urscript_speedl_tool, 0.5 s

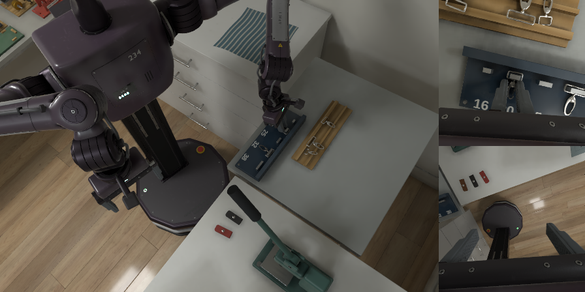R -269 712 266, 0 100 0, -79 0 -61, 110. L 102 1063 612, 23 97 -12, -50 1 -87, 13. Base. Camera 1090, -10 88 46, 99 11 0

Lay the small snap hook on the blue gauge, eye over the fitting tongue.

speedl(in_tool([0.000, 0.000, 0.000, 0.00, 0.00, 0.00]), a=5) # right
rq_move(0) # right
speedl(in_tool([0.000, -0.001, 0.000, 0.00, 0.00, -0.01]), a=5) # left
rq_move(193) # left
set_base([0.000, 0.000, 0.000])
